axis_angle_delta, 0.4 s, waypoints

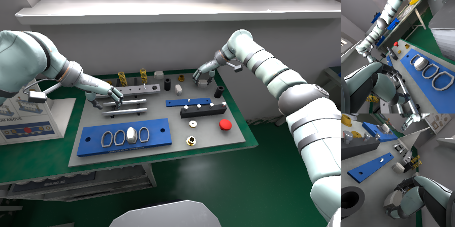R 648 -250 33, 0 0 -100, 12 99 0, 39, tips 13 12 104, 20 65 106, 5 63 105. L 490 126 116, -1 0 -100, -3 100 0, 41, tips 13 -13 104, 20 -66 106, 5 -66 105. Base. Head -9 41. Camera 202 -14 456, 56 -12 -82, -16 -99 4

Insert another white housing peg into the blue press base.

right position: -0.5 0.5 1.1; gripper: 2.3; thumb: 0.1 1.2 -0.1; index: -0.1 -0.8 -0.1; middle: 0.0 -0.7 -0.1
left position: 0.2 0.2 -0.4; rotation: 0.42 -0.66 0.62 0.4; gripper: 4.1; thumb: 0.0 0.0 0.0; index: 0.0 0.0 0.0; middle: 0.0 0.0 0.0
base: 0.0 0.0 0.0
